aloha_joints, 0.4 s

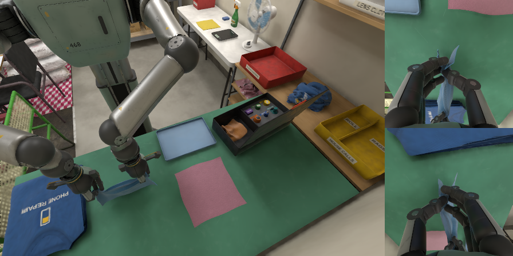R joints 87 30 -108 92 -70 -3 -28, 536 -158 135, 0 0 -100, -100 0 0, 1, tips 0 -13 143, 23 -6 144, 0 6 146, -23 -5 144. L joints 88 8 -111 78 -69 2 -19, 545 26 131, 0 1 -100, 100 1 0, 0, tips 0 -4 141, 23 -9 145, 0 -21 147, -23 -15 145. Torso joints 835. Base. Camera 863 120 820, -55 21 -81, 36 93 0
[1.535, 0.147, -1.942, 1.365, -1.199, 0.034, -0.334, 0.00, 0.000, -0.004, 0.141, 0.023, -0.009, 0.145, 0.000, -0.021, 0.147, -0.023, -0.015, 0.145, 1.520, 0.515, -1.890, 1.597, -1.222, -0.057, -0.495, 0.01, 0.000, -0.013, 0.143, 0.023, -0.006, 0.144, 0.000, 0.006, 0.146, -0.023, -0.005, 0.144, 0.835, 0.000, 0.000, 0.000]

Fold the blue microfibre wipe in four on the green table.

[1.509, 0.156, -1.952, 1.391, -1.170, -0.011, -0.326, 0.00, 0.000, -0.010, 0.138, 0.023, -0.009, 0.145, 0.000, -0.011, 0.144, -0.023, -0.015, 0.145, 1.495, 0.521, -1.901, 1.622, -1.197, -0.110, -0.479, 0.00, 0.000, -0.007, 0.140, 0.023, -0.006, 0.143, 0.000, 0.000, 0.143, -0.023, -0.006, 0.144, 0.835, 0.000, 0.000, 0.000]
